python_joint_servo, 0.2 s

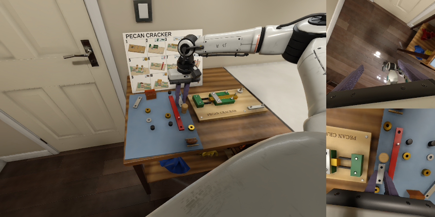R joints 109 55 -119 91 -79 77 52, 495 -340 26, 0 0 -100, 33 94 0, 23. L joints 146 73 -123 117 113 -102 62, 347 349 190, 0 0 -100, 33 -94 0, 128. Torso joints 319. Base. Head -29 46. Camera 140 -40 439, 61 -34 -72, -49 -87 0
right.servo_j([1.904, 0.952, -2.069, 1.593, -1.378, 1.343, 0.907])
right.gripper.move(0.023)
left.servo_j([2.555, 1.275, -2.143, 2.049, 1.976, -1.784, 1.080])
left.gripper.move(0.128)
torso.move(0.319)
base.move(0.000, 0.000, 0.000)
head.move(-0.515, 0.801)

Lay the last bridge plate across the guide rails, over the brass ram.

right.servo_j([1.946, 0.965, -2.049, 1.595, -1.360, 1.400, 0.896])
right.gripper.move(0.010)
